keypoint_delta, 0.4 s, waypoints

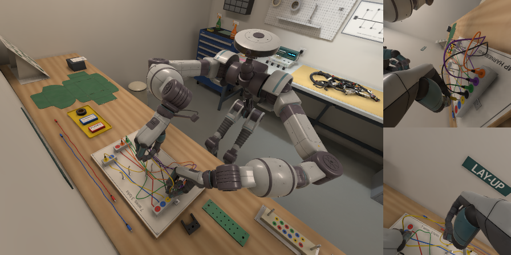R -101 525 397, -10 99 -10, -68 -14 -72, 0, tips 23 50 134, 28 64 136, 9 56 78. L -10 672 340, -56 75 -35, 71 22 -67, 0, tips 19 -49 152, 24 -68 155, 9 -56 79. Base. Camera 777, 7 67 74, 99 -11 0

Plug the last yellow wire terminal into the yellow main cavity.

R500500500503501503497500497t505522486i504480486m500500500 L503504502t504485495i503519493m500500500 B500500500
